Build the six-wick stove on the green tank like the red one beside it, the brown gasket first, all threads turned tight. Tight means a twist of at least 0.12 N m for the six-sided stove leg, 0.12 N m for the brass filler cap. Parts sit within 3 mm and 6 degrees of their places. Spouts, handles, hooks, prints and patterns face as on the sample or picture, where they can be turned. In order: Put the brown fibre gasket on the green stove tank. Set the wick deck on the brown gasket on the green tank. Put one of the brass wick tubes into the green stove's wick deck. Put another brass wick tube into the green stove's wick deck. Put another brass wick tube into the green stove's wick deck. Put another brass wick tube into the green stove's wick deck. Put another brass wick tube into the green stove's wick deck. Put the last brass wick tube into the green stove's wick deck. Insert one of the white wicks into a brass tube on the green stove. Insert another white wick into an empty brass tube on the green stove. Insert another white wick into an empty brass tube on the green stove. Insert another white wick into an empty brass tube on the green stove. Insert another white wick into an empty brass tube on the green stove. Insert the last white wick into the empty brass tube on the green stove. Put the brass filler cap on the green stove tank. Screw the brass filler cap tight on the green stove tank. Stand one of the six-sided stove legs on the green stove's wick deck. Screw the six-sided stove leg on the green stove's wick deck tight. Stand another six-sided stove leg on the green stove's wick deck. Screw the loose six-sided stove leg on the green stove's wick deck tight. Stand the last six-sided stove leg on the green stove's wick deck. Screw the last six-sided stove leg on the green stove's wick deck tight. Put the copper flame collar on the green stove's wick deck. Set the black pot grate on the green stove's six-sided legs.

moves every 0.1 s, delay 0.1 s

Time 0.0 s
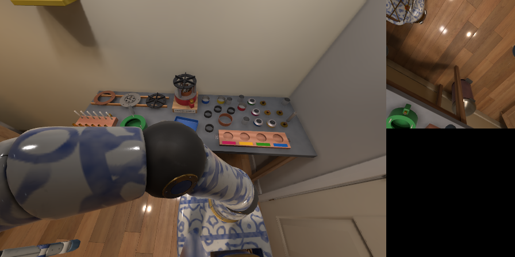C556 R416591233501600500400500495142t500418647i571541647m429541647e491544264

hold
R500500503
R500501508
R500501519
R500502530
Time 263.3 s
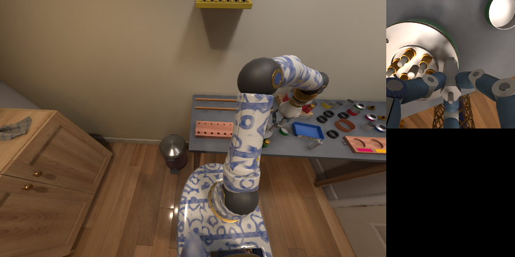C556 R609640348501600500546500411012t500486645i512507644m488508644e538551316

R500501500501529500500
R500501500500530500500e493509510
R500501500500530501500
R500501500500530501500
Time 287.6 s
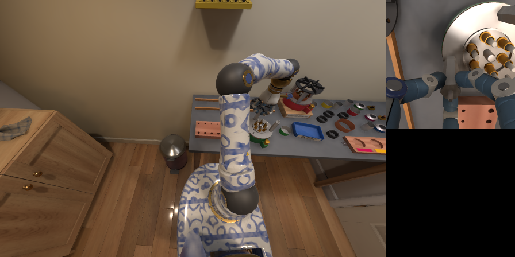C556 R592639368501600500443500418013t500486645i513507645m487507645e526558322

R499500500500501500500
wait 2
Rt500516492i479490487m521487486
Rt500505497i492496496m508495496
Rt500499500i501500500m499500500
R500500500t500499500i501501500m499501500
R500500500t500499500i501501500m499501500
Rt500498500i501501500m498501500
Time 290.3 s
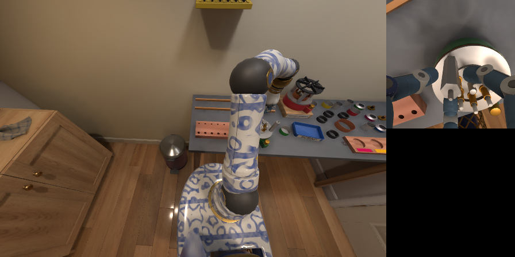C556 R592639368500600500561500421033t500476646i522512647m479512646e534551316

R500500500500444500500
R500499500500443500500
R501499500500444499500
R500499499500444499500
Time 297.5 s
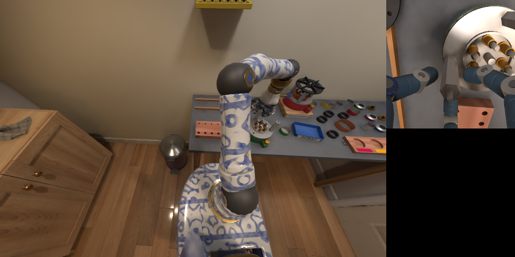C556 R592639368500600500459500409033t500475647i521512646m479512646e527557322

R500499500500448499500
R500499500500444500500
R501500500500443500500
R500500500500444499500
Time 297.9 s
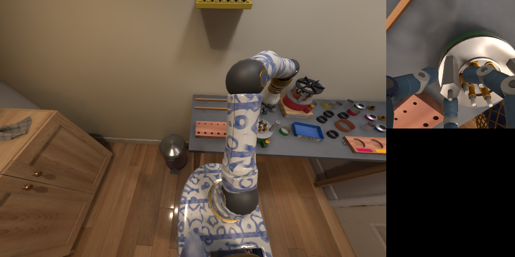C556 R592639368500600500533500405033t500475647i521512646m479513646e531553318

R500499500500444499500
R500499500500444500500e510494492
R501500500500443500500
R500500500500443500500
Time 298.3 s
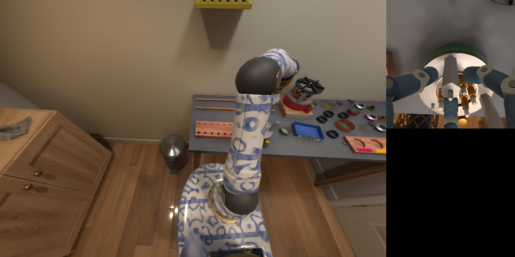C556 R592639368500600500591500460033t500475647i521512646m479513646e536549314

R500499500500444500500
R500499500500444500500
R500500500500444499500
R500500500500443499500
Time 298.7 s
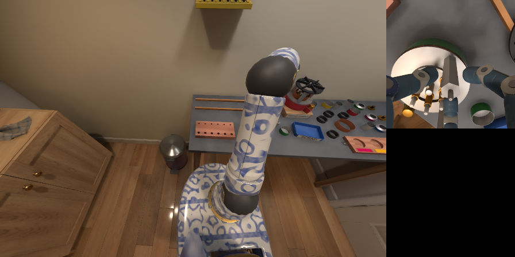C556 R592639368500600500592500540033t500475647i521512646m479513646e541547310

R500500499500443500500
R500499500500444500500
R500499500500444500500
R500500500500444499500
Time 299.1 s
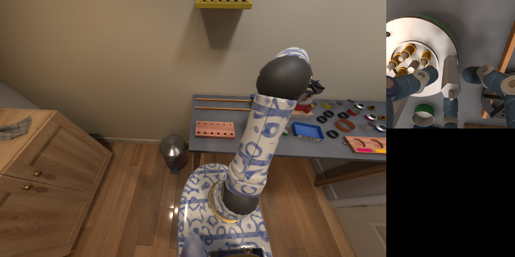C556 R592639368500600501533499594033t500475647i521512646m479513646e546545307

R500500500500444499500
R500500500499443499500
R500500500499444500500
R500500500499444500500
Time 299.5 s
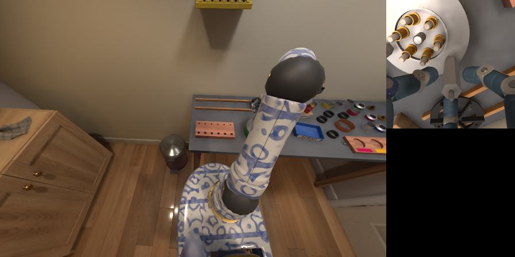C556 R592639368501600500453500588033t500475647i521512646m479513646e550545305

R500499500500444500500t500503500i499500501m502499500
R500499500500450500500t500505500i494497501m507496500
R500500499500460500500t500505500i492496500m506496500
R500500500500474500500t500505500i495497500m504497500
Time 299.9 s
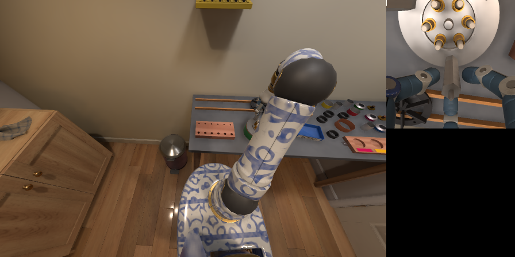C556 R592639368500600500405500532027t500479647i519511647m482511647e553544303

R500500500500485499500t500505500i495497500m504497500
Rt500504498i495497497m505497497
R500500500500498500500t500513494i483490490m517490491
R500500500500503500500t500514492i480489487m519489488
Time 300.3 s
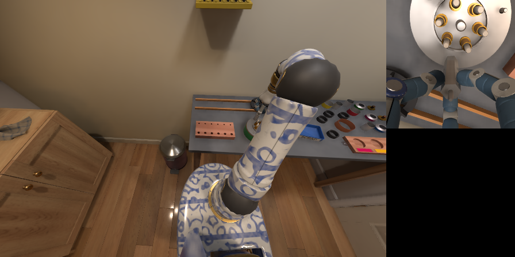C556 R592639368501600500401501513016t500484646i514508646m486508646e554544302

R500499500500508500500t500515492i480489487m520489487
R500499499500520500500t500517490i476487483m524487484e494500503
R500499500501533501500t500518490i476486483m524486483
R500499500501545500500i475486483m525486483
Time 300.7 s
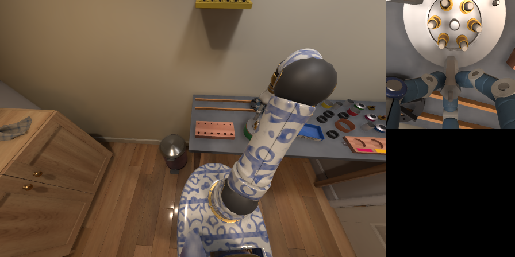C556 R592639368500600500405500532013t500486645i513507645m487507645e553544302

R500499500500553500500
R500499500500556501500
R500499500500557501500
R500499499500557500500
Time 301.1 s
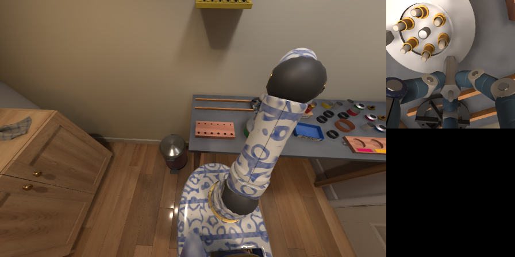C556 R592639368500600500454500589013t500486645i513507646m487507645e550545304

R500499500500557500500i476487484m523487484
R500499500501557500500
R500499500501557501500t500517491e488503507
R500499500500557501500
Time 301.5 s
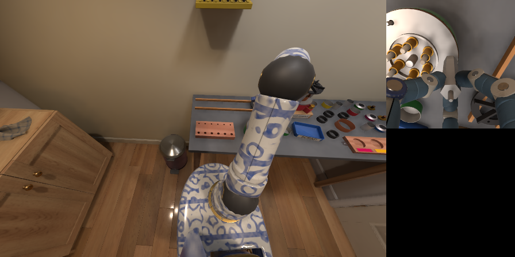C556 R592639368501600500535499594013t500486645i513507646m487507645e546545307

R500499500500557501500
R500499499500557500500
R500499499500557500500t500516491i477488485m522488485
R500500500500557500500
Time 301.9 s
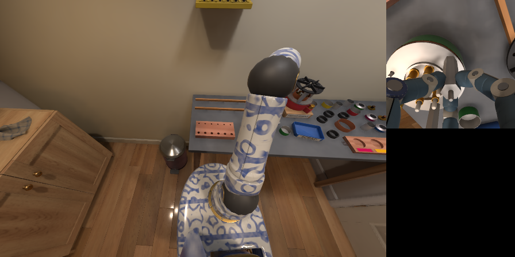C556 R592639368500600500593500538013t500486645i513507646m487507645e542547310

R500500500500557500500
R500500500500557500500
R500500500500557501500
R500500499500557501500e486507510
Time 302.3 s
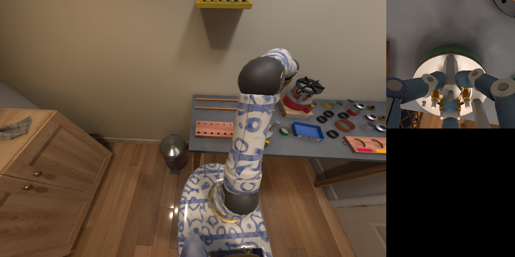C556 R592639368500600500590500457013t500486645i513507646m487507645e537549313

R500500499500557500500
R500500500500557500500
R500500500500557500500
R500500500500557500500
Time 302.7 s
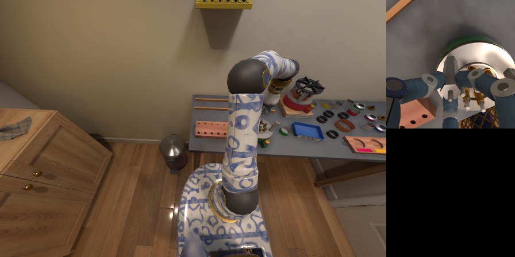C556 R592639368500600500529500404013t500486645i513507646m487507645e532552317

R500500500500556500500
R500500500500549501500
R500500500500540501500
R500500500500527500500e492509507
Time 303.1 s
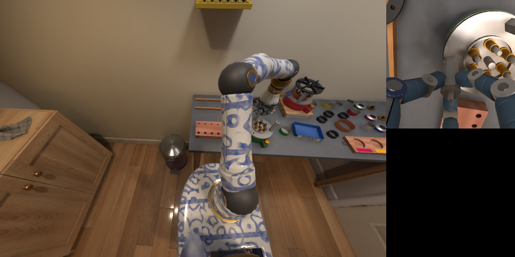C556 R592639368500600500455500410013t500486645i513507646m487507645e527557322

R500500500500515500500
hold
R500500500500501500500
hold
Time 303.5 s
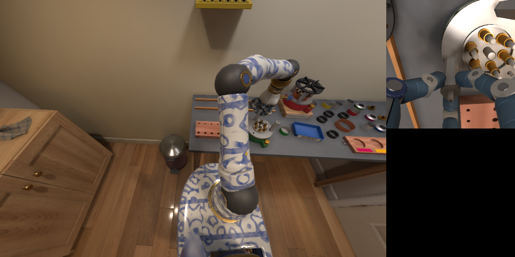C556 R592639368500600500439500421013t500486645i513507646m487507645e525559324

hold
Rt500508497i488494494m511493494
Rt500501500i499500500m501500500
Rt500499500i501500500m499500500
Rt500499500i501501500m499501500
Rt500498499i501501499m499501499
Rt500497499i502501499m498501499
Rt500492500i507504500m494504500
Rt500493501
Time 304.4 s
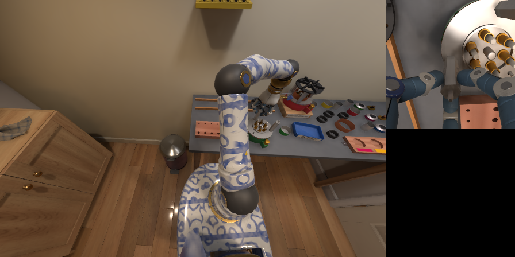C556 R592639368500600500439500421019t500482645i515508646m485508645e525559323

Rm495503501
hold
hold
hold
R500500499500497500500
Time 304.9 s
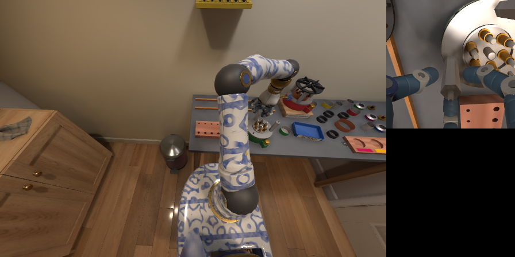C556 R592639368500600500439500421033t500476646i522512646m479512646e525559323

R500500499500494500500
R500499500500486500500
R500499500500474500500
R500500500500461499500
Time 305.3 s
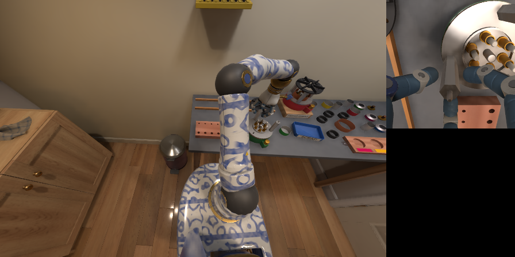C556 R592639368500600500447500415033t500476646i522512646m479512646e526558323

R500500500500451499500
R500499500500446500500
R500499500500444500500
R501499500500443499500
